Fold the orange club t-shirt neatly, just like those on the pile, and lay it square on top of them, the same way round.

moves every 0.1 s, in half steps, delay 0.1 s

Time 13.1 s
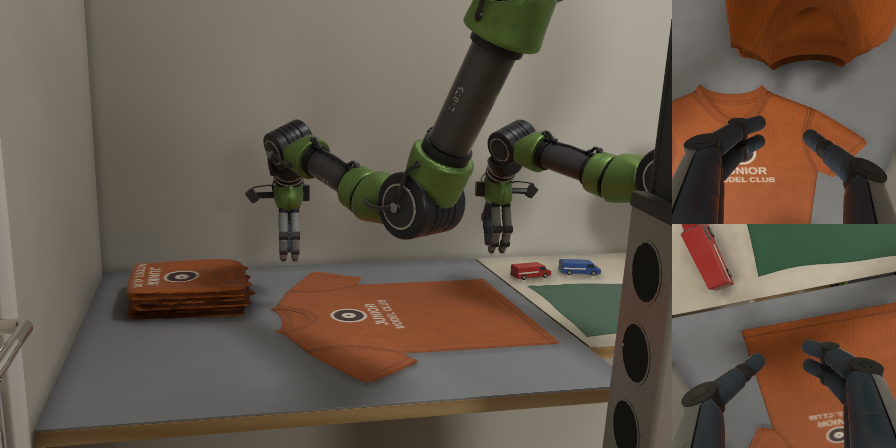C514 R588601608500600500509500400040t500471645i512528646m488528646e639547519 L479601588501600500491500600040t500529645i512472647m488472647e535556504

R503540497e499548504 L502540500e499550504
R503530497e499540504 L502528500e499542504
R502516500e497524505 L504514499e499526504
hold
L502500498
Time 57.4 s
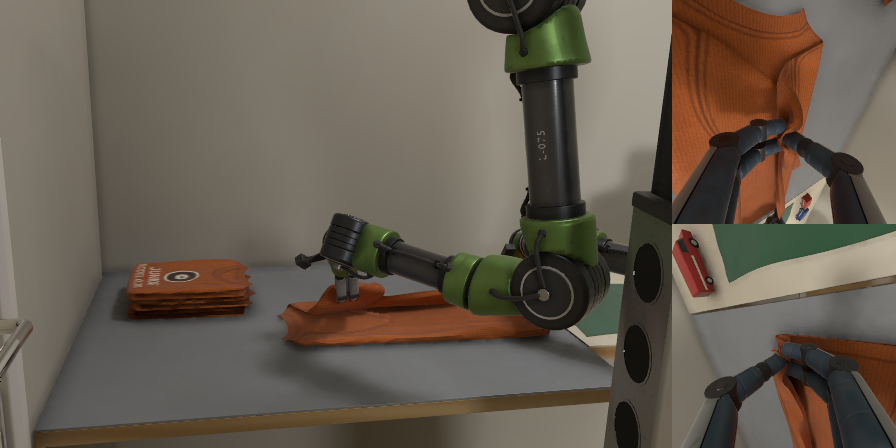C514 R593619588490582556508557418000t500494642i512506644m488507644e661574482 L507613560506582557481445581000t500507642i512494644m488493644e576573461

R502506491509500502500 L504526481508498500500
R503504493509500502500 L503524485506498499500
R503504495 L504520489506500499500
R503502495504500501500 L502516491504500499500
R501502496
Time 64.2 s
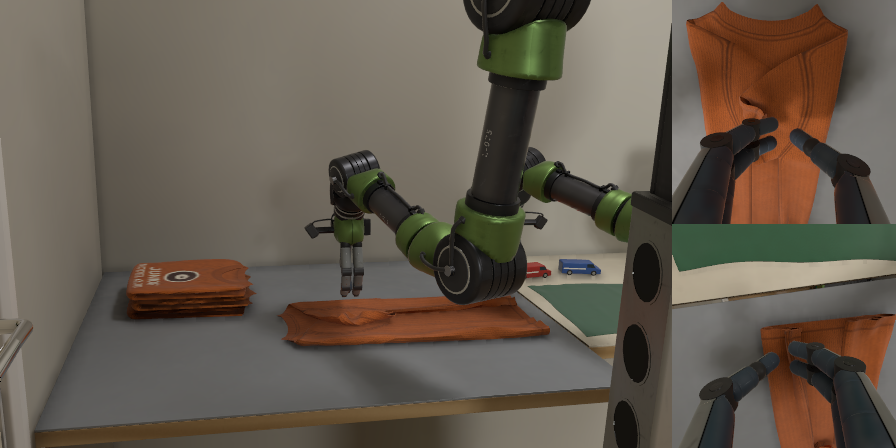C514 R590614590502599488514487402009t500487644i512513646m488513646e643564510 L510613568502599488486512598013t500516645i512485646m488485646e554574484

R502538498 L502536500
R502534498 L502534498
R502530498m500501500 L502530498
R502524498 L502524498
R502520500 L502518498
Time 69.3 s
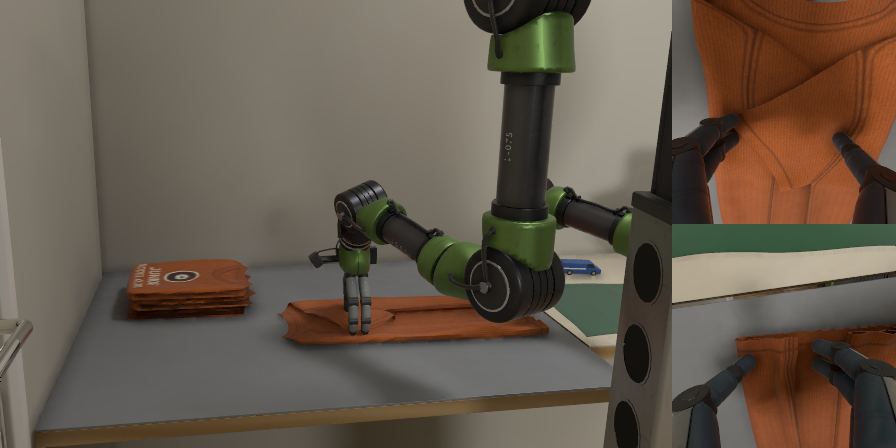C514 R592623583501600496514496401060t500461645i512538646m488538646e648568501 L512623556501600497486504599103t500563645i512443647m488443647e562575470

L504498491t500505500i500495500m500495500
L504498491t500503500
L502500491500500502500
L503500493
R503500495t500501500 L501498496t500498501i500501500m500501500
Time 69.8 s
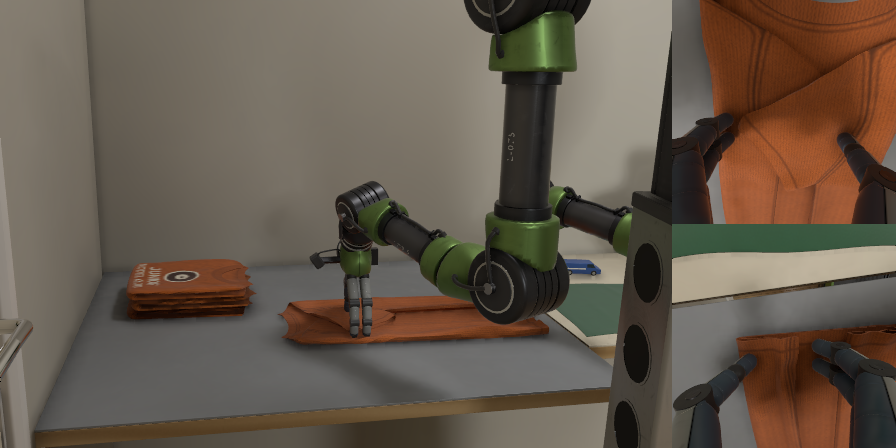C514 R592623583501600496514496401060t500461646i512538646m488538646e648568501 L512623555501600497486503599114t500568645i512437647m488438647e563575468

R503494495t500500499 L502490498500500500500t500493502i500504501m500504501
R501486496 L502482498t500489502i500507501m500506501
R502474498t500499500 L502472500
R502462500 L502462500
R502450500 L502452498t500505499i500494499m500495499
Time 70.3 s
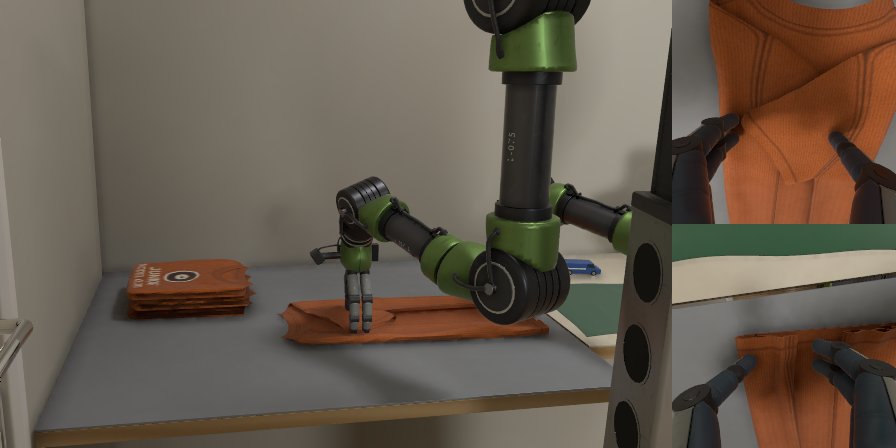C514 R592621583501600495514495401060t500461645i512538646m488538646e648569501 L512620555501600497486503599098t500558647i512444648m488443648e563575468

R502444498 L502444498m500494499
R502442498 L502442498
R502444498 L502444498t500502499
R502454498 L502452498
R502464498 L502464500
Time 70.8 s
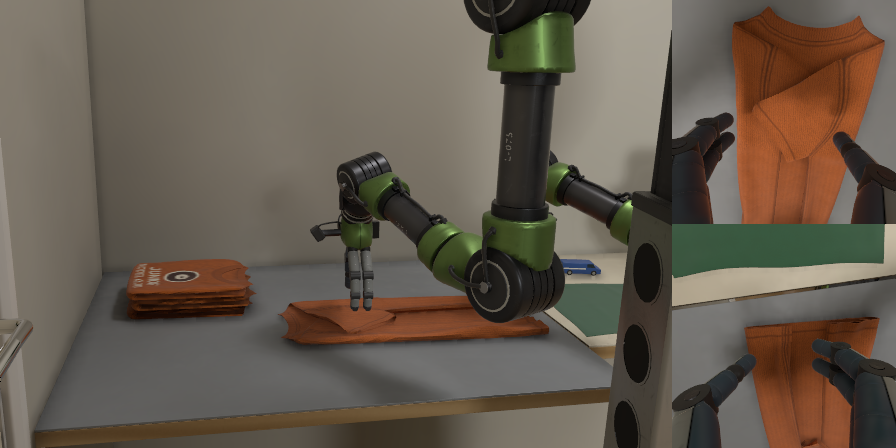C514 R592609583501600495514495401061t500461646i512538646m488538646e648568502 L512609555501600497486503599109t500564646i512438647m488438647e562575470

hold
L502490500
hold
R502498500
hold
L502498498
R502492498e500494500 L502492498e500494500
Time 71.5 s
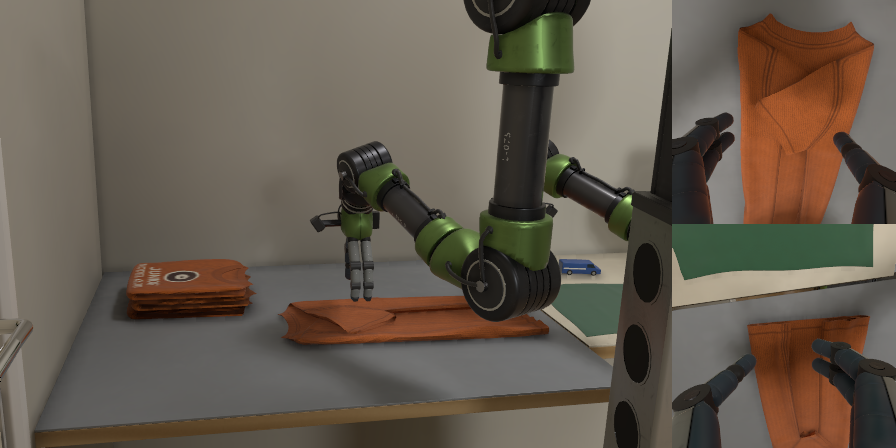C514 R592606583501600495514495401061t500461646i512538646m488538646e647568502 L512605555501600497486503599109t500564645i512438647m488438647e561575471

R502478498e500480500 L502478498e500480500
R502460498e500464500 L502462498e500464500
R502444498e500452502 L502444498e498452502
R502436498e498446502 L502434498e497448505
R502438498e500446502 L502438498e498446502
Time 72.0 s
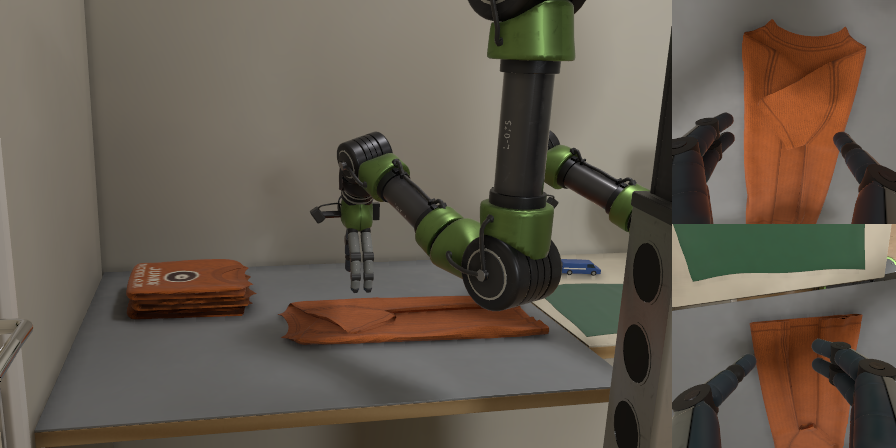C514 R592601583501600495514495401061t500461646i512538646m488538646e647563502 L512600555501600497486503599109t500564645i512438647m488438647e561570471

R502442500e500446502 L502442498e498446502
R502446500e500446500 L504446499e500446500
R502446500e500446500 L504444499e500446500
R502446498e500446500 L502446498e500446500
R502450498e502448500 L502450498e500446500
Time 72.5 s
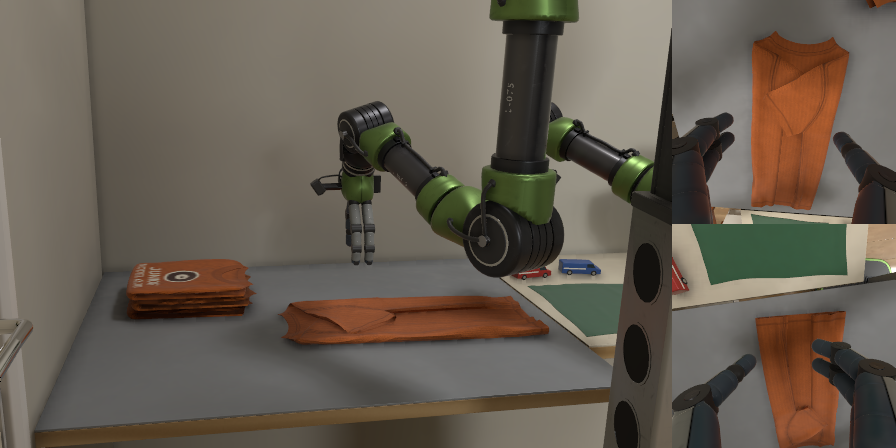C514 R592587583501600495514495401061t500461646i512538646m488538646e647549503 L512586555501600497486503599109t500564645i512438647m488438647e561557472

R502462498e502452498 L502462498e502450498
R503478497 Le502468498
hold
hold
hold
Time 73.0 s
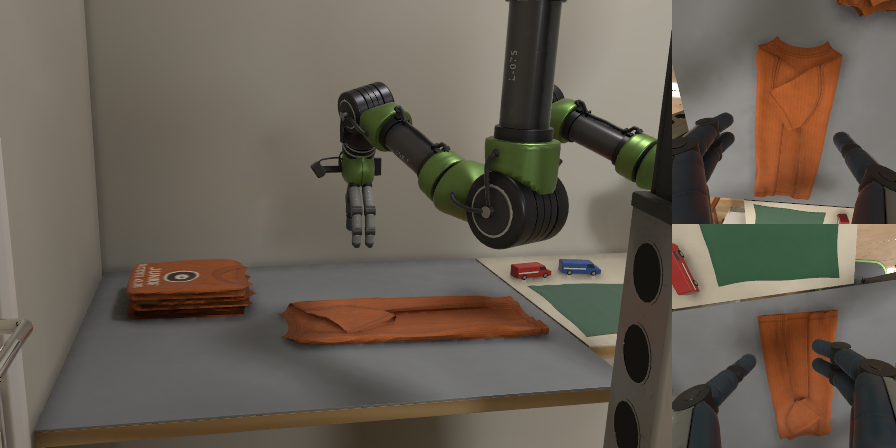C514 R592581583501600495514495401061t500461646i512538646m488538646e647543502 L512581555501600497486503599109t500564645i512438647m488437647e561550471

R500500500502506502500 L504496499502502500500
R500502502502512502500t500501500i500499500m500499500 L506498499t500499500i500501500
R501504504504520501500 L509502496502504500500t500495501i500503501m500502501
R501506504504526501500 L513504495502504502500t500498500i500502500m500502500
R501508506506534501500 L516504496502506502500t500497500i500502500
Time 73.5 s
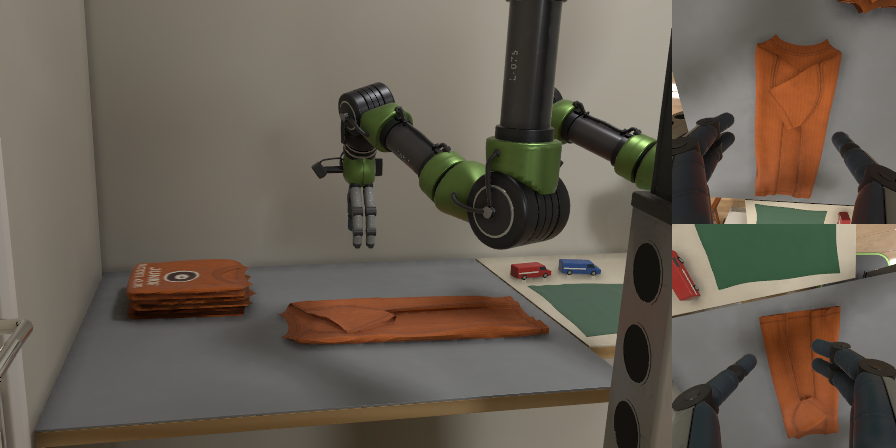C514 R592582584500600497504497400059t500461646i512538646m488538646e646543502 L513581555501600498488502599105t500561646i512439647m488439647e562550470

R502510508506540501500t500501500 L518506498502508502500t500499499
R502512510506542501500t500504499i500497500m500497500 L520508497502508500500t500497500i500501500
R502512510506542501500t500502500i500498500m500498500 L519508496502508500500t500493501i500505501m500504501
R502512508506542501500t500504500i500497500m500497500 L519508496502508500500t500499501i500500499m500499500
R502510508507544503500t500501500i500499500m500499500 L519506496502508502500t500496500i500502500m500502500
